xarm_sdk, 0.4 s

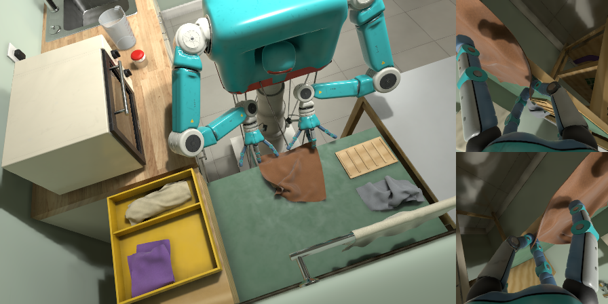R 296 -150 761, 71 -1 -71, 71 -3 71, 0, tips 0 -5 124, 76 0 122, 0 3 127, -76 0 122. L 307 72 770, 70 -3 -71, -71 6 -70, 5, tips 0 7 123, 96 0 109, 0 -11 124, -95 0 110. Base. Camera 774 -264 1773, -48 0 -88, 25 96 -14
right.set_servo_cartesian([296.4, -149.9, 761.1, 134.9, -0.6, 88.3])
right.set_gripper_position(0)
right.move_thumb(0.0, -4.7, 123.9)
right.move_index(75.8, 0.0, 121.6)
right.move_middle(0.0, 2.7, 126.5)
right.move_ring(-75.6, 0.0, 121.6)
left.set_servo_cartesian([307.2, 72.5, 770.3, -135.6, 1.1, -93.6])
left.set_gripper_position(32)
left.move_thumb(0.0, 7.5, 123.4)
left.move_index(96.0, 0.0, 108.8)
left.move_middle(0.0, -10.6, 123.6)
left.move_ring(-94.9, 0.0, 109.8)
base.move(0.0, 0.0, 0.0)

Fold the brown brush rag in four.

right.set_servo_cartesian([296.3, -149.9, 761.2, 134.9, -0.6, 88.3])
right.set_gripper_position(1)
right.move_thumb(0.0, 15.6, 109.8)
right.move_index(75.6, 0.0, 121.7)
right.move_middle(0.0, -30.9, 102.1)
right.move_ring(-76.2, 0.0, 121.6)
left.set_servo_cartesian([303.4, 72.3, 766.0, -136.4, 0.9, -93.6])
left.set_gripper_position(0)
left.move_thumb(0.0, -0.1, 123.1)
left.move_index(96.2, 0.0, 108.7)
left.move_middle(0.0, -1.0, 124.6)
left.move_ring(-96.0, 0.0, 108.4)
